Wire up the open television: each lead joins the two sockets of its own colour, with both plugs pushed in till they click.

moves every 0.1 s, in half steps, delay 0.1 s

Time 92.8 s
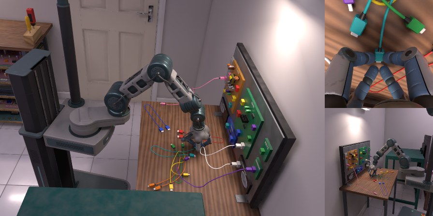C538 R575758505523596515518481596018t500478657i523500657m500515653r486500654e512643502

Rt500503499i494500498m500502501r498500501
Ri495500498m500502501r498500501
Rt500502499i496500498m500502501r497500501
R500500500m500502501
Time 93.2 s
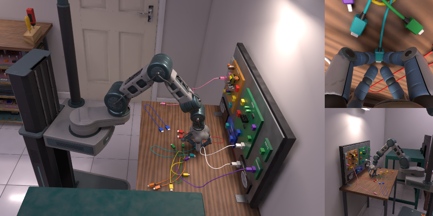C538 R575758505523596515518481596020t500478657i523500657m500517654r484500654e512643502

Ri496500499m500502501r498500501
hold
Rt500503499i495500498m500500501r501500500
Ri495500498r501500500
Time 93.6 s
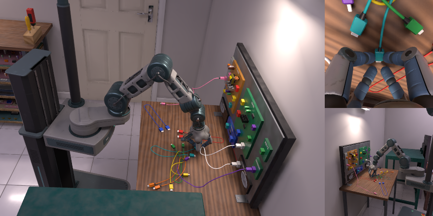C538 R575758505523596515518481596022t500478657i523500657m500519655r482500655e512643502

hold
Ri496500499m500501500r499500501
hold
Rr499500500
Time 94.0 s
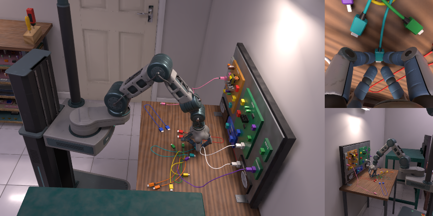C538 R575758505523596515518481596022t500478657i523500657m500519656r482500656e512643502

hold
hold
hold
hold
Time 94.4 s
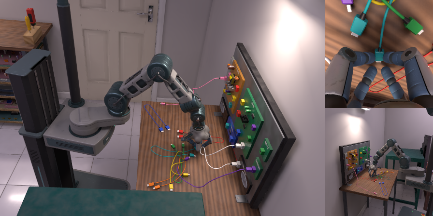C538 R575758505523596515518481596023t500478657i523500657m500519656r482500656e512643502

hold
hold
hold
hold
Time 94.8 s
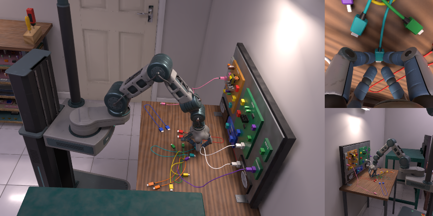C538 R575758505523596515518481596023t500478657i523500657m500519656r482500655e512643502

hold
hold
hold
hold
